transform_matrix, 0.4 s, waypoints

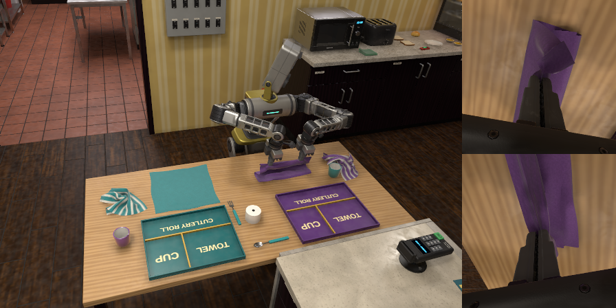R 403 -124 89, -20 0 -98, 98 -1 -20, 2. L 405 48 89, -20 0 -98, 98 -1 -20, 2. Base. Camera 1708 -798 1178, -77 27 -58, 30 95 4
right matrix: 0.010 0.981 -0.195 0.403 1.000 -0.010 -0.004 -0.124 -0.006 -0.195 -0.981 0.089; gripper: 0.002
left matrix: 0.011 0.981 -0.195 0.405 1.000 -0.011 0.001 0.048 -0.001 -0.195 -0.981 0.089; gripper: 0.002
base: 0.000 0.000 0.000

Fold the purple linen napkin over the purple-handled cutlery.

right matrix: 0.010 0.965 -0.262 0.440 1.000 -0.011 -0.002 -0.125 -0.005 -0.262 -0.965 0.074; gripper: 0.003
left matrix: 0.011 0.965 -0.261 0.443 1.000 -0.009 0.008 0.047 0.006 -0.261 -0.965 0.074; gripper: 0.003
